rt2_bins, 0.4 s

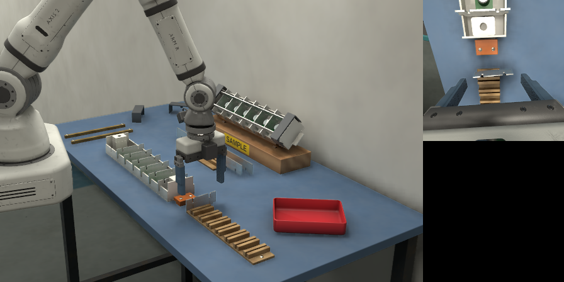R 461 -165 70, 1 0 -100, 96 26 1, 103. Base. Camera 35 -1371 670, 33 87 -36, 94 -35 0

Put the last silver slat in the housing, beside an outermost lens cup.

0 128 128 105 128 128 128 17 128 128 128
